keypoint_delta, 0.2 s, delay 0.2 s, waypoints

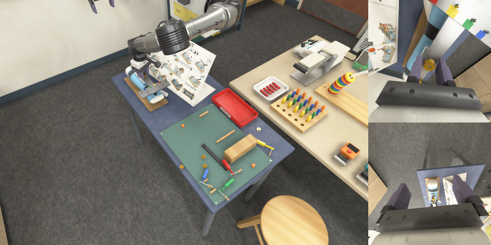R -445 586 1228, 0 100 0, 76 0 64, 94. L -222 786 912, 0 100 0, -59 0 -81, 32. Base. Camera 927, 0 80 60, 100 1 0

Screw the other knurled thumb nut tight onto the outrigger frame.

R500500500 L500500500543500491457500508 B499500500
